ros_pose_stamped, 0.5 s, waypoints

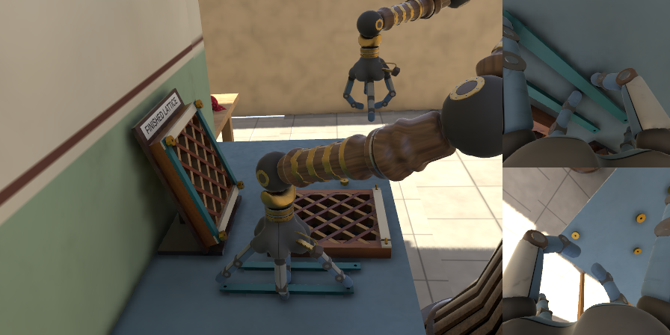R 388 -397 169, 0 0 -100, 100 -3 0, 32, tips 0 -26 162, 146 0 158, 0 26 163, -146 0 158. L 631 358 18, 0 0 -100, 0 100 0, 32, tips 0 25 178, 137 0 165, 0 -27 179, -146 0 158. Base. Camera 527 1216 713, 16 -89 -42, -99 -14 -9
right_pose: {position: {x: 0.3879, y: -0.3969, z: 0.1690}, orientation: {x: -0.717, y: -0.698, z: 0.001, w: 0.001}}
right_gripper: {position: 0.0324}
right_thumb: {thumb_x: 0.0000, thumb_y: -0.0261, thumb_z: 0.1624}
right_index: {index_x: 0.1457, index_y: 0.0003, index_z: 0.1579}
right_middle: {middle_x: -0.0002, middle_y: 0.0259, middle_z: 0.1626}
right_ring: {ring_x: -0.1457, ring_y: -0.0001, ring_z: 0.1579}
left_pose: {position: {x: 0.6310, y: 0.3582, z: 0.0182}, orientation: {x: 0.001, y: -1.000, z: 0.001, w: 0.000}}
left_gripper: {position: 0.0323}
left_thumb: {thumb_x: 0.0000, thumb_y: 0.0253, thumb_z: 0.1784}
left_index: {index_x: 0.1374, index_y: -0.0001, index_z: 0.1650}
left_middle: {middle_x: -0.0001, middle_y: -0.0265, middle_z: 0.1787}
left_ring: {ring_x: -0.1458, ring_y: 0.0000, ring_z: 0.1578}
base: {forward: 0.0000, left: 0.0000, turn_left: 0.000}

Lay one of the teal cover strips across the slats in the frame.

right_pose: {position: {x: 0.3875, y: -0.3963, z: 0.1690}, orientation: {x: -0.714, y: -0.700, z: 0.000, w: 0.000}}
right_gripper: {position: 0.0326}
right_thumb: {thumb_x: 0.0000, thumb_y: -0.0262, thumb_z: 0.1625}
right_index: {index_x: 0.1452, index_y: 0.0003, index_z: 0.1582}
right_middle: {middle_x: -0.0002, middle_y: 0.0260, middle_z: 0.1625}
right_ring: {ring_x: -0.1448, ring_y: -0.0001, ring_z: 0.1582}
left_pose: {position: {x: 0.6310, y: 0.3582, z: 0.0362}, orientation: {x: 0.001, y: -1.000, z: 0.001, w: 0.000}}
left_gripper: {position: 0.0325}
left_thumb: {thumb_x: 0.0000, thumb_y: 0.0254, thumb_z: 0.1784}
left_index: {index_x: 0.1453, index_y: 0.0000, index_z: 0.1583}
left_middle: {middle_x: -0.0001, middle_y: -0.0273, middle_z: 0.1781}
left_ring: {ring_x: -0.1460, ring_y: 0.0000, ring_z: 0.1582}
base: {forward: -0.0004, left: -0.0002, turn_left: 0.000}
